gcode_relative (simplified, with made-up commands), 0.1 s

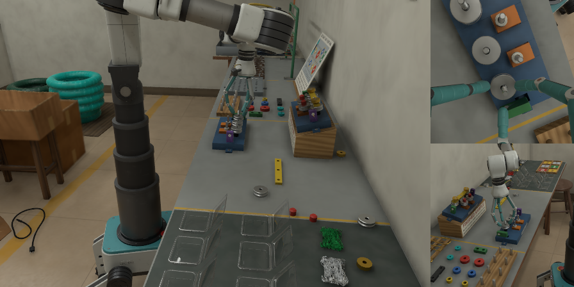R 411 100 77, -6 2 -100, -33 94 4, 39, tips 0 -26 198, 23 13 199, -22 14 199. Base. Camera 102 -1158 544, 15 89 -42, 99 -16 0

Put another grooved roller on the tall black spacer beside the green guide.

G91 G1 X8.5 Y4.4 Z2.0 A1.8 B6.9 C-1.2 S46.6
M100 (thumb) 0.0 -1.2 0.5
M100 (index) 1.3 0.5 0.3
M100 (middle) -1.7 0.4 0.5
